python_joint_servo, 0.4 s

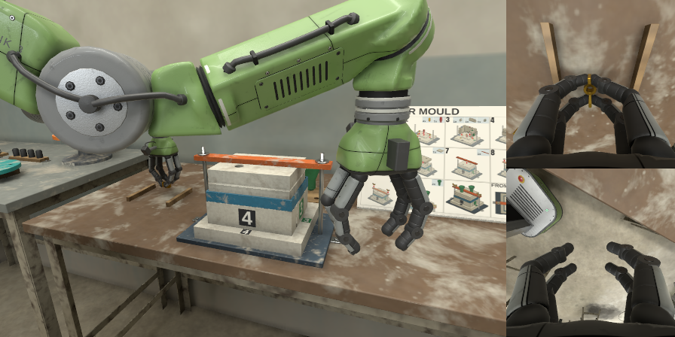R joints 30 -18 62 64 126 139 130, 423 -393 163, 0 0 -100, 84 -55 0, 48, tips 18 -32 147, 18 32 147, -18 31 147, -18 -31 147. L joints 23 -14 50 54 36 -110 -48, 446 350 45, 0 0 -100, -49 87 0, 0, tips 18 5 145, 18 -9 145, -18 -7 146, -18 7 146. Torso joints 820. Base. Camera 78 -589 371, 59 76 -29, 78 -62 -4
right.servo_j([0.520, -0.308, 1.086, 1.117, 2.204, 2.434, 2.264])
right.gripper.move(0.048)
right.move_thumb(0.018, -0.032, 0.147)
right.move_index(0.018, 0.032, 0.147)
right.move_middle(-0.018, 0.031, 0.147)
right.move_ring(-0.018, -0.031, 0.147)
left.servo_j([0.397, -0.241, 0.877, 0.947, 0.624, -1.925, -0.832])
left.gripper.move(0.000)
left.move_thumb(0.018, 0.005, 0.145)
left.move_index(0.018, -0.009, 0.145)
left.move_middle(-0.018, -0.007, 0.146)
left.move_ring(-0.018, 0.007, 0.146)
torso.move(0.820)
base.move(0.000, 0.000, 0.000)

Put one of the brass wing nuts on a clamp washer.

left.servo_j([0.214, -0.430, 1.096, 1.062, 0.735, -2.134, -0.682])
left.move_thumb(0.018, -0.026, 0.123)
left.move_index(0.018, 0.035, 0.111)
left.move_middle(-0.018, 0.036, 0.110)
left.move_ring(-0.018, -0.036, 0.109)
